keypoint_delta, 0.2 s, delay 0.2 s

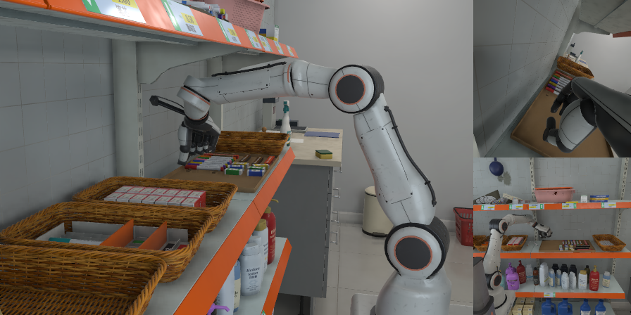R -152 292 1400, -21 96 19, 19 -15 97, 2, tips 24 49 155, 25 84 157, 9 61 105, -14 57 94, -30 56 84. Base. Camera 357, 0 19 98, 100 -1 0

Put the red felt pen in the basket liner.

R525521597498497512496498503t500500500i499500500m500500500r500500500l500500500
